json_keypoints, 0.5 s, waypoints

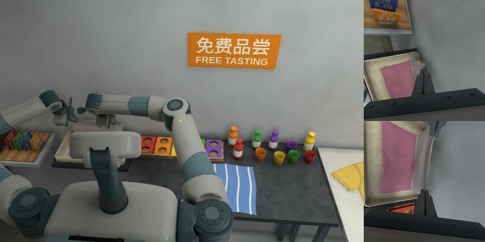R 716 217 131, 57 0 -82, 82 -1 57, 2. L 718 400 132, 57 0 -82, 82 -1 57, 2. Base. Camera -409 -211 1076, 77 7 -63, 8 -100 -1
{"right": {"points": [647.1, 217.6, 229.7, 707.1, 217.1, 125.2, 725.0, 217.0, 137.8]}, "left": {"points": [649.6, 400.8, 229.8, 727.4, 400.1, 137.8, 709.5, 400.3, 125.2]}, "base": [0.0, 0.0, 0.000]}

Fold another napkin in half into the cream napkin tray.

{"right": {"points": [618.3, 217.2, 203.0, 679.1, 216.8, 99.0, 695.5, 216.7, 110.5]}, "left": {"points": [621.1, 401.3, 203.1, 698.3, 400.6, 110.8, 682.0, 400.8, 99.2]}}
